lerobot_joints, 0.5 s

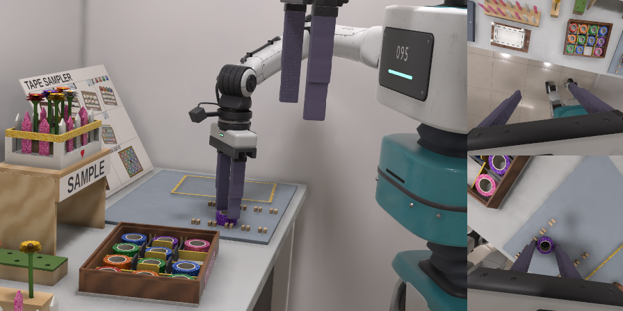R joints 99 75 -116 124 82 -74 33, 352 -331 39, 1 0 -100, 28 -96 0, 51. L joints 137 46 -103 113 -52 98 -114, 345 187 336, 0 0 -100, 0 -100 0, 128. Torso joints 401. Camera 557 1064 458, -15 -97 -21, -99 14 6
{"right_j1.pos": 99.1, "right_j2.pos": 75.2, "right_j3.pos": -116.3, "right_j4.pos": 123.8, "right_j5.pos": 81.7, "right_j6.pos": -74.0, "right_j7.pos": 33.2, "right_grip.pos": 40, "left_j1.pos": 137.3, "left_j2.pos": 45.9, "left_j3.pos": -102.9, "left_j4.pos": 112.6, "left_j5.pos": -51.9, "left_j6.pos": 98.0, "left_j7.pos": -114.3, "left_grip.pos": 100, "t1.pos": 401.0}

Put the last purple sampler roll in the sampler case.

{"right_j1.pos": 100.9, "right_j2.pos": 75.9, "right_j3.pos": -114.6, "right_j4.pos": 124.6, "right_j5.pos": 83.7, "right_j6.pos": -76.7, "right_j7.pos": 32.9, "right_grip.pos": 29, "left_j1.pos": 137.3, "left_j2.pos": 46.0, "left_j3.pos": -102.9, "left_j4.pos": 112.7, "left_j5.pos": -51.9, "left_j6.pos": 98.0, "left_j7.pos": -114.2, "left_grip.pos": 100, "t1.pos": 401.0}
